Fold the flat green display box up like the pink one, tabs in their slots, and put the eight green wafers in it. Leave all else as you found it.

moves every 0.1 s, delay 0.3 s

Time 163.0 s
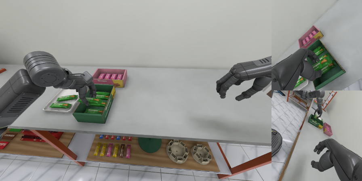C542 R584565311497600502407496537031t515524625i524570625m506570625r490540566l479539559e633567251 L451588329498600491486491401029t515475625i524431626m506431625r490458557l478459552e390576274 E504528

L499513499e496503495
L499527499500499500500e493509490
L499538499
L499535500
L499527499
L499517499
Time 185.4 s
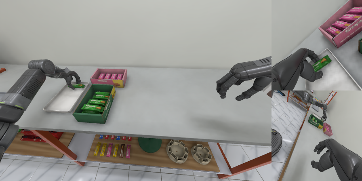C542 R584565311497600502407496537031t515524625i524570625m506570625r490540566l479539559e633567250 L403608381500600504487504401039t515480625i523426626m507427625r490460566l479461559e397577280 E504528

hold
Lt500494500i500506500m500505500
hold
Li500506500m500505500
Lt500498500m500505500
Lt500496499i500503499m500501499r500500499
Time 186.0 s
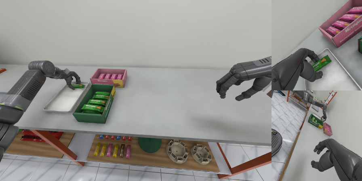C542 R584565311497600502407496537031t515524625i524570625m506570625r490540566l479539559e633567251 L403608381500600504487504401034t515478625i523429626m506428625r490460566l479461559e396578280 E504528

Lt501492498i500504499m500502499r500500497l500499498
L500498498l501500497
L500492499r500500497l501499497
L500478499m500503499r500500497l501499498
L500460499l500500498
L506449494r500500497l500500498
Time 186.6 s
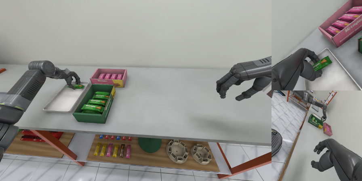C542 R584565311497600502407496537031t515524625i524570625m506570625r490540566l479539559e633567251 L403608381500600504487504401029t515475624i524431626m507431625r490460564l479461557e396578280 E504528

L515451487
L527464478r499500497l500499498
L535480471
L541494467e486508485
L544499465500501499500r500499499l500499499
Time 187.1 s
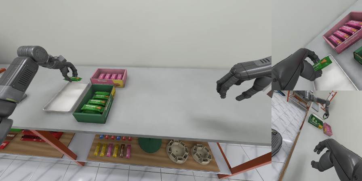C542 R584565311497600502407496537031t515524625i524570625m506570625r490540566l479539559e633567250 L408589377500600504487504401029t515475624i524431626m507431625r490460560l479460554e395571280 E504528

L545500464
L545500464
L544500464500500500500r500498499
L544500465
L545500464500501500500
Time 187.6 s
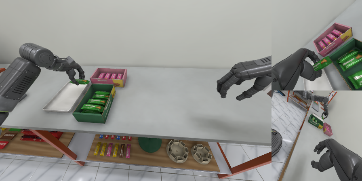C543 R584564311497600502407496537031t515524625i524570625m506570625r490540566l479539559e633567250 L426587363500600504487504401029t515475624i524431626m507431625r490459558l478459552e390574275 E504528

L545500464500501499500
L536500470
L523499481
L510499491500500500500
L503499497
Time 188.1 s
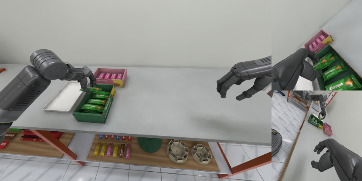C543 R584565311497600502407496537031t515524625i524570625m506570625r490540566l479539559e633567251 L449587345500600505486505401029t515475624i524431626m507431625r490457557l478459552e391577275 E504528

hold
hold
hold
hold
L499509499
L499519500
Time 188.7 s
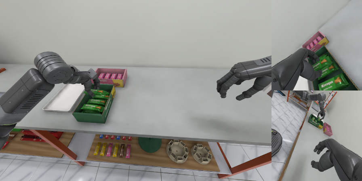C543 R584565311497600502407496537031t515524625i524570625m506570625r490540566l479539559e633567251 L452587343500600505486505401029t515475624i524431626m507431625r490457557l478459552e392578275 E504528

L499527500
L499526500
L499522499
L499515499e497503494
L500507499
hold
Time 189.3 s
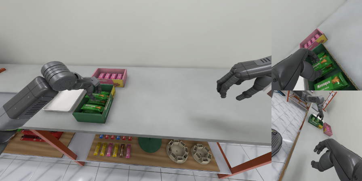C543 R584565311497600502407496537031t515524625i524570625m506570625r490540566l479539559e633567251 L452597343500600505486505401029t515475624i524431626m507431625r490457557l478459552e391582272 E504528

hold
hold
hold
L499498499t501497500i500502500m500501500
L499497499t500499500i500500501m500500501
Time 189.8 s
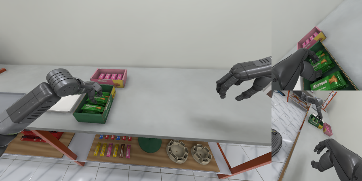C542 R584565311497600502407496537031t515524625i524570625m506570625r490540566l479539559e633567251 L452601343500600505486505401029t515475624i524431626m507431625r490457557l478459552e390583271 E504528

L499496499t500501500i500499500m500499500
L500494499t500502500i500498500m500498500
L500484499t500502500i500498499m500498499
L500473498t500502500i500498500m500498500
L497459496499497500500i500498500r500502503l500502502
L492451493499495500500i500499500r500502504l500501503
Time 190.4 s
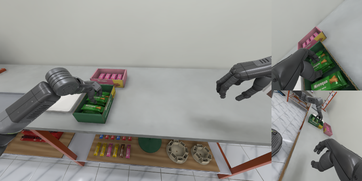C542 R584565311497600502407496537031t515524625i524570625m506570625r490540566l479539559e633567251 L452599343500600505486505401032t515477624i524429626m507429625r490457557l478459552e390582272 E504528

L477454489499495500500r500501503l500500504
L462465487499497500500r500502503l501500503
L449474486499498500500r500502503l500500503
L445478486500498500500r500501503
L445480485500498500500r500500502l500500502
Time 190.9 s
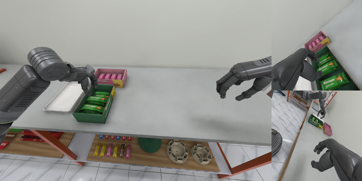C542 R584565311496600502407496537031t515524625i524570625m506570625r490540566l479539559e633567251 L449582341500600504491504401035t515478624i524427626m507428625r490459561l478460555e391575275 E504528

L449482486r500500502
L464487490500499500500r500500502
L479492495l501501501
Lr500499501
L498498499
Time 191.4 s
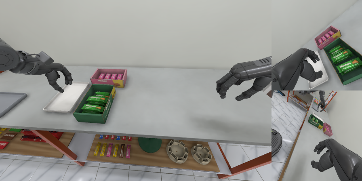C542 R584565311497600502407496537031t515524625i524570625m506570625r490540566l479539559e633567251 L424571334500600504494504400035t515478624i524427626m507428625r490461564l478460558e379569261 E504528

hold
hold
hold
hold
hold
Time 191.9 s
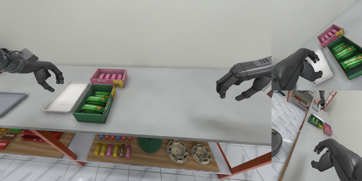C542 R584565311497600502407496537031t515524625i524570625m506570625r490540566l479539559e633567251 L419570333500600504494504400035t515478624i524427626m507428625r490460566l479461559e377567257 E504528

hold
hold
hold
hold
hold
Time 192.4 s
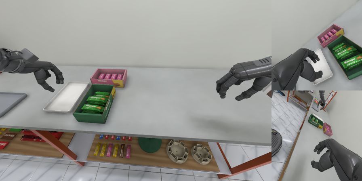C542 R584565311497600502407496537031t515524625i524570625m506570625r490540566l479539559e633567251 L419570333500600504495504400035t515478624i524427626m507428625r490460566l479461559e377567257 E504528

done
